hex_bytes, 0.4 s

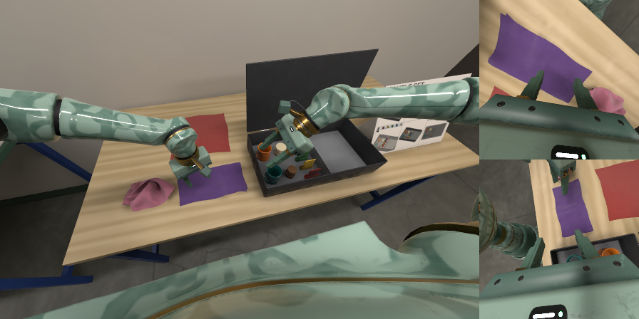R 83 388 288, -64 75 -14, -22 0 98, 60. L -142 497 264, 4 100 -5, -84 1 -54, 58. Base. Head -14 55. Camera 605, 0 82 57, 100 0 0

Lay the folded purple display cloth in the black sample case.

86F7D77017FEA1580275282C6D58687C3786B2F797800800800800800
